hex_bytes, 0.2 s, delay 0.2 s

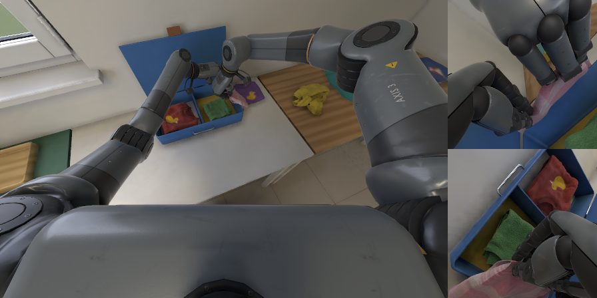R 18 500 534, 34 86 38, -88 44 -21, 0, tips 16 37 124, 24 52 125, 6 52 126, -13 48 121. L -22 502 620, 35 87 34, -87 44 -23, 0, tips 15 -37 124, 24 -51 125, 6 -51 125, -13 -48 121. Base. Head 0 63. Camera 645, 0 89 45, 100 0 0

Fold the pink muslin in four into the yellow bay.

8238F481A720813803FFF8008008008008008008008008008008008008268F481E710816802FFF800800800800800800800800800800800800800800800800800
